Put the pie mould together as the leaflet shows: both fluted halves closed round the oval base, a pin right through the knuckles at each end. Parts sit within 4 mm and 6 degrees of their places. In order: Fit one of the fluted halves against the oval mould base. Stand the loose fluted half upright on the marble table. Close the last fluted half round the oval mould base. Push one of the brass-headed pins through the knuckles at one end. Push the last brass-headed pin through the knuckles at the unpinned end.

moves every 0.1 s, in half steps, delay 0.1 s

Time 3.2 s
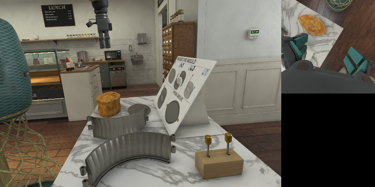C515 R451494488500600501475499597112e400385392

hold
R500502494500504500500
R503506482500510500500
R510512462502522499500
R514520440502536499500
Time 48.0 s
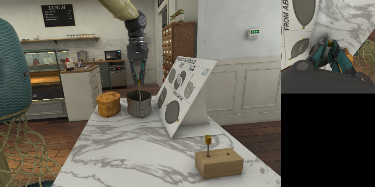C515 R497530425499600504401500486014e416409359

hold
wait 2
R499500504
R502500508
R503500512
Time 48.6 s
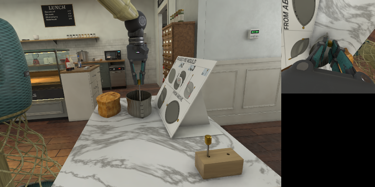C515 R497530425499600504401500486014e416409360

R503500512
R503500512
R503500510
R503502510
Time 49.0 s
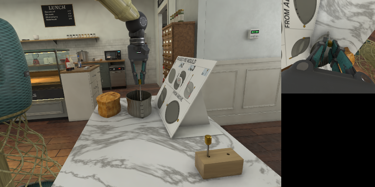C515 R498530428499600504401500486014e418409362

R502504508
R501508504
R500510500
R500510500
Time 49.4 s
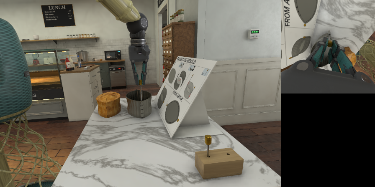C515 R498531429499600504401500486014e419410363

R500510500
R498510501
R499510502
R499510502
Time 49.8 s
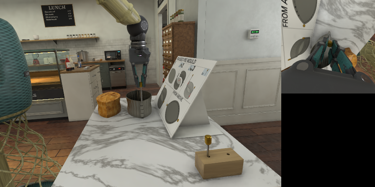C515 R498534428500600504401500486014e420411364

R499510502
R498512501
R498512501
R499510502e506512492
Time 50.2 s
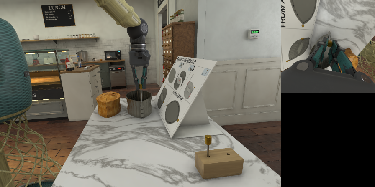C515 R498536428499600504401500486014e421411364

R501508502e505510495
hold
hold
hold
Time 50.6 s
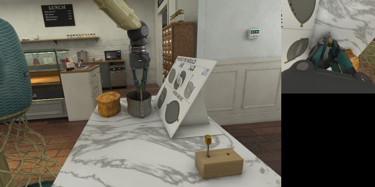C515 R498538429499600504401500486014e421413363

R498510501
R498524501
R500536500
R501542502
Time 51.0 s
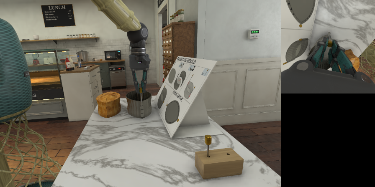C515 R498542429499600504401500486014e423415364

R501540502
R499534502
R499522502
R498510501
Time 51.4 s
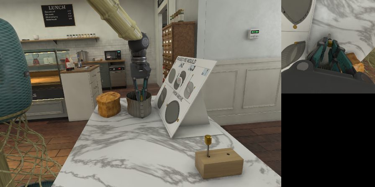C515 R498550428499600504401500486014e426417366

R498506501
hold
R501506502501500502500
hold
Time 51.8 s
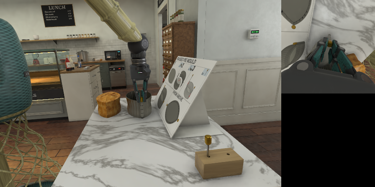C515 R498550428500600504401500486014e426417366

hold
R501500502500500500500
hold
hold
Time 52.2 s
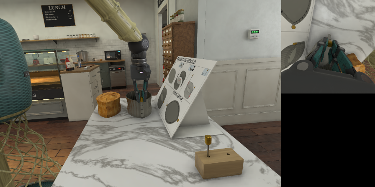C515 R498550428499600504401499486014e427418367

hold
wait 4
R500500500500500500514
hold
hold
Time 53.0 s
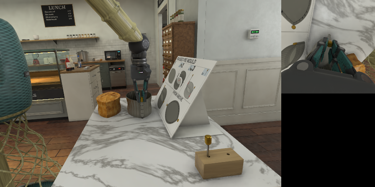C515 R499550428499600504401499486015e427418367

hold
hold
hold
R499488502500500500514
R499476498
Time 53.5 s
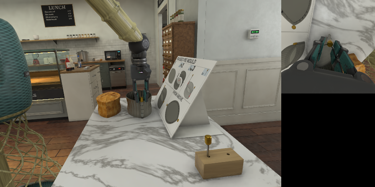C515 R499550428499600504401499486028e427418366

R504464486
R514460469
R528472438
R541486410
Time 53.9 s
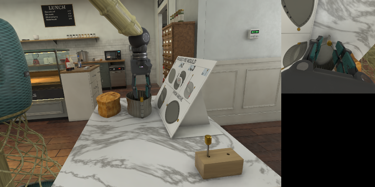C515 R501542423499600504401500486042e423416361

R549496393498500501500e491530440
R552500390
R552502390498500499500
R552500390496500499500
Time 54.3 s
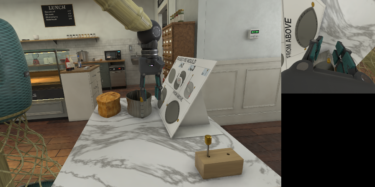C515 R512542400499600503401499486042e421423348

R552500390496500499500e500532465
R555500391e502538464
R554502389498500499500e506540469
R555502393e508538477
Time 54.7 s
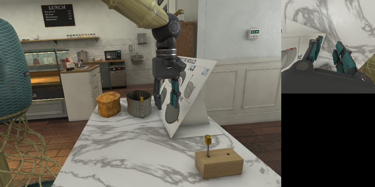C515 R523542375499600502401499486042e421431340

R556502395e514542484
R553500400498500499500e518542489
R544500419e517536493
R533500439e513528496
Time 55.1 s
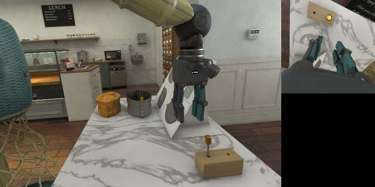C515 R535542352499600501401499486042e425440337

R522500461e511520501
R513498480e507512502
R508496492498500499500e502506501
R503498495
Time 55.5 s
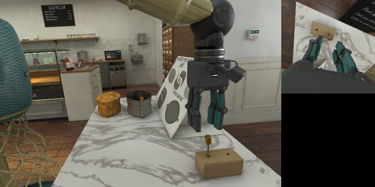C515 R539543343499600501401499486042e426444337

R501498498
hold
hold
hold
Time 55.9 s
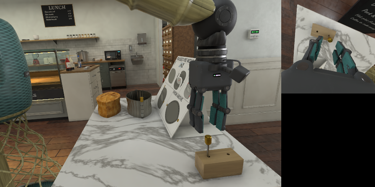C515 R540543342500600500401500486042e427444337

hold
R499508502
R499518502
R501526502
R501530502
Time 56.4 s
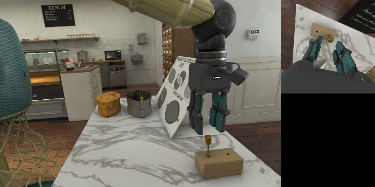C515 R540545343500600500401500486042e427446337

R499530502
R499524502
R499514502
R499506502500500500460
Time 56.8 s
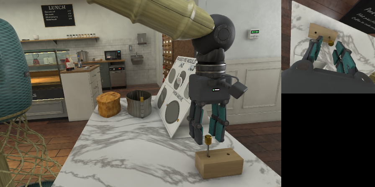C515 R540552343500600500401500486042e429448338

R499504502500500500460
R499502502500500500460
hold
hold
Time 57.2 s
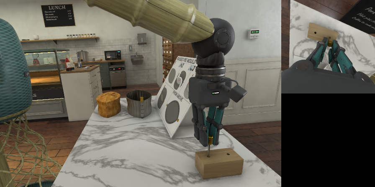C515 R540553343500600500401500486014e429448338

hold
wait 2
R498484501
R498466501
R499442502
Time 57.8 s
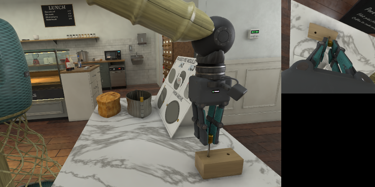C515 R540551343499600500401499486014e429448338

R499424502
R497408505
R493402512e477460498
R478422539
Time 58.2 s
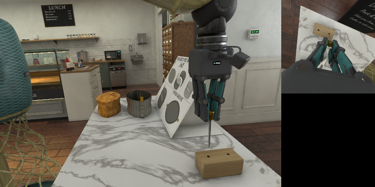C515 R539534343500600500401500486014e425441338

R461452569
R449476593
R443490609
R443498616e482458516
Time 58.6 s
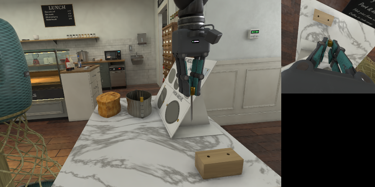C515 R531524360500600500401500486014e419430338

R446500619e487464520
R452500619
R456500623502500499500
R459498626504500499500
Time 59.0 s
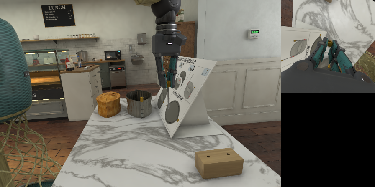C515 R519525389500600500401500486014e417419347

R459498626e507474546
R459498622502500501500e510478549
R461500621e511478555
R462500623504500501500
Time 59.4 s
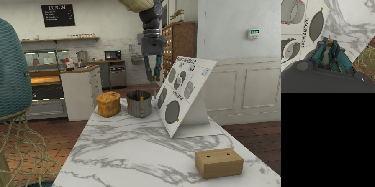C515 R511524413500600501401500486014e418414355

R459500626
R460498623
R459500622502500499500
R462500623e511486570
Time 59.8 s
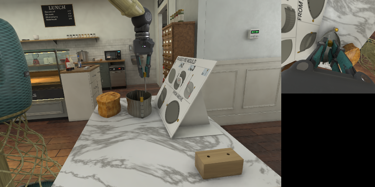C515 R502524443500600503401501486014e421407375

R460500623
R461502621504500501500
R462506617
R469512598
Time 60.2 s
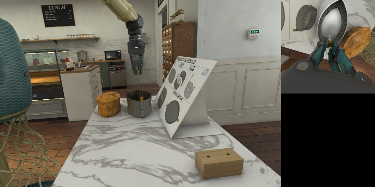C515 R494525467500600504401500486014e423405388

R477518575
R485518550502500499500
R490514532
R493508519
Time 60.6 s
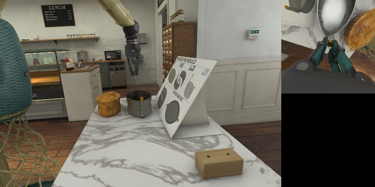C515 R490529482500600504401500486014e425405401

R495504512
R498502507
R499502502
hold
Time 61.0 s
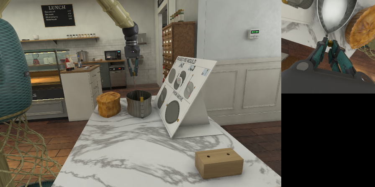C515 R489530484500600505401501486014e425406404

R499500502
hold
hold
hold
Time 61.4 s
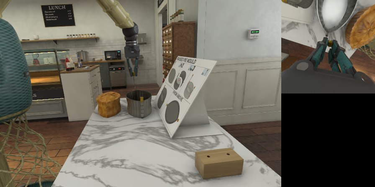C515 R489530485500600505401501486014e425406404

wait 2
R501500502
R504500505
R507500509
R507500510
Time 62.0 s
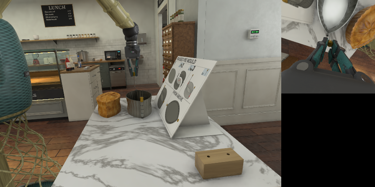C515 R490530485500600505401501486014e426406405

R507502509
R507502509
R504504505499500498500e505508503
R501508502e504506501
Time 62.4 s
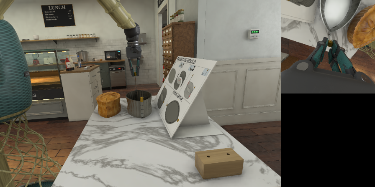C515 R491531487500600505401501486014e427408406

R498512501
R500510500
R500510500
R500510500
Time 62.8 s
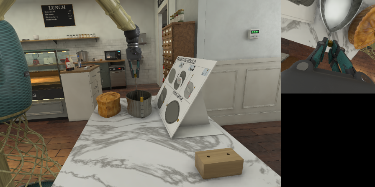C515 R491533487501600504401501486014e428408407

R498510501
R498510501
R500510500
R500510500
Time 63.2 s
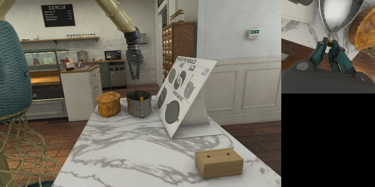C515 R491535487501600504401501486014e428409407

R500510500
R500510500
R499508502
R499504502
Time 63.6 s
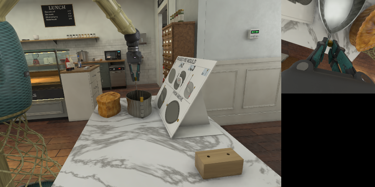C515 R491538487500600504401501486014e429410408

hold
R500500500
hold
hold
R500510500
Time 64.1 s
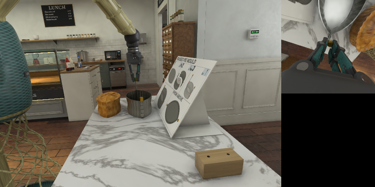C515 R491538487501600504401501486014e429411408

R498524501
R499536502
R501542502
R500540500
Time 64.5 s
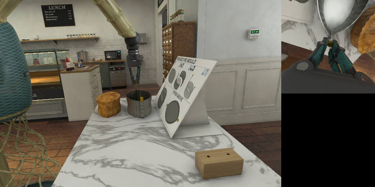C515 R491544487500600504401501486014e432414410

R500536500
R500522500
R500512500
hold
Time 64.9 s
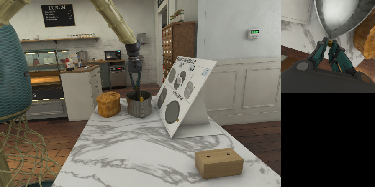C515 R491551487500600504401501486014e434416412

hold
R500500500
hold
hold
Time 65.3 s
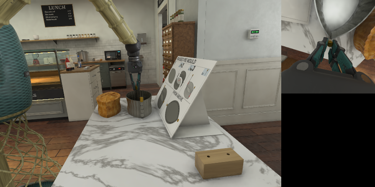C515 R491551487501600504401501486014e434416412

hold
R500500500500500500528
hold
hold
hold
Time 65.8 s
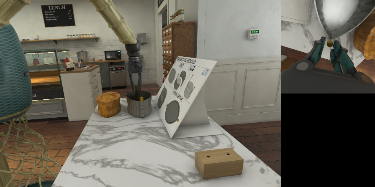C515 R491551487500600504401501486042e434416412

R498496501
R498488501
R498470501
R494444500
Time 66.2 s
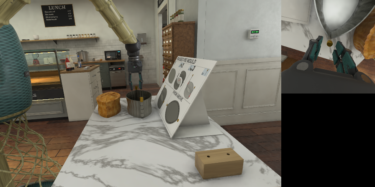C515 R491549487500600504401501486042e432414411

R484424496498500501500
R468410490496500501500
R456410490496500499500
R456418490496500499500
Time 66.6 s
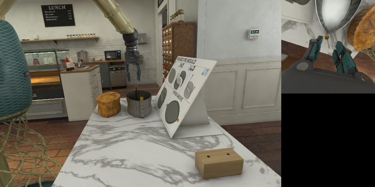C515 R486532486501600503401501486042e423403407

R462436492496500501500e462462482
R476458494496500501500e477478486
R487478497
R496490499
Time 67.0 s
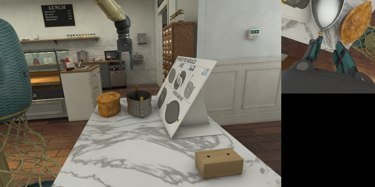C515 R479520484501600501401502486042e417397404

hold
hold
hold
hold
